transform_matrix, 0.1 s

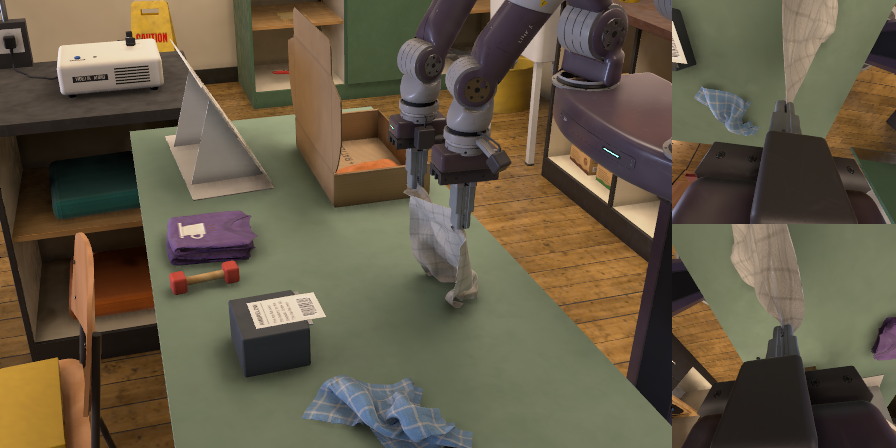R 452 -74 192, 1 0 -100, 100 0 1, 2. L 452 141 219, 1 1 -100, -100 1 -1, 1. Base. Camera 917 1208 815, -21 -86 -47, -97 24 -1
right matrix: -0.002 1.000 0.007 0.452 1.000 0.002 -0.002 -0.074 -0.002 0.007 -1.000 0.192; gripper: 0.002
left matrix: -0.013 -1.000 0.012 0.452 -1.000 0.013 0.006 0.141 -0.006 -0.012 -1.000 0.219; gripper: 0.001
base: 0.000 0.000 0.000

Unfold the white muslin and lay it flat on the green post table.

right matrix: -0.002 1.000 0.002 0.437 1.000 0.002 -0.004 -0.083 -0.004 0.002 -1.000 0.214; gripper: 0.005
left matrix: -0.013 -1.000 0.007 0.437 -1.000 0.013 0.005 0.133 -0.005 -0.007 -1.000 0.243; gripper: 0.000
